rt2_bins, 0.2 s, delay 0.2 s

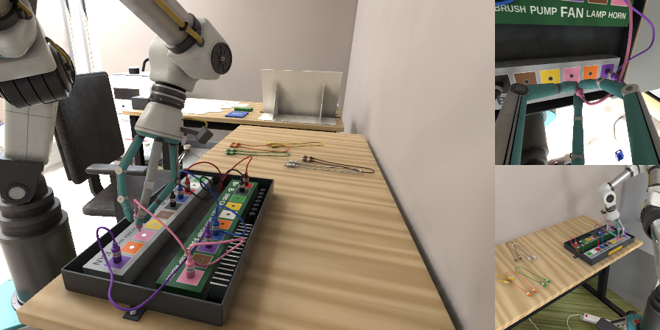R 230 -400 69, -34 -16 -93, -88 -30 38, 8, tips 0 -10 198, 9 3 198, -9 6 199. Base. Camera 187 -887 346, 44 82 -36, 89 -46 2

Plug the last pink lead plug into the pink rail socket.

0 129 126 128 128 128 128 242 128 128 128 128 128 128 128 128 128 128 128 128
